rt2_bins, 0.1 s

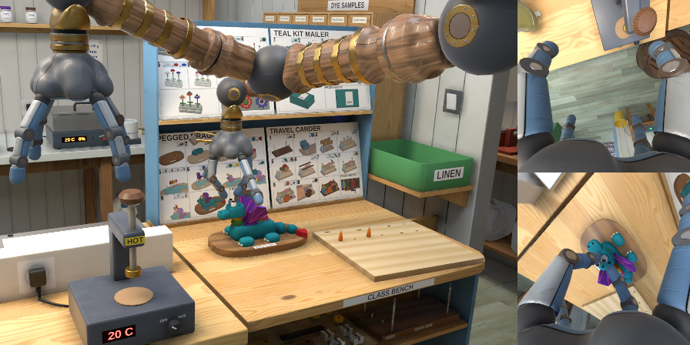R 797 -184 1028, -1 -1 -100, -39 -92 1, 21, tips 0 -21 179, 145 0 159, 0 21 179, -143 0 160. L 675 449 1256, 0 0 -100, 0 -100 0, 195, tips 0 110 179, 110 0 179, 0 -110 179, -110 0 179. Base. Camera -66 1056 1490, 51 -82 -26, -84 -54 4

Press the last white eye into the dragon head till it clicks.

0 128 128 128 128 128 126 239 128 129 128 128 128 128 128 127 128 128 128 128 128 128 128 128 128 128 0 128 128 128 128 128 128 128 128 128 128 128 128 128 128 128
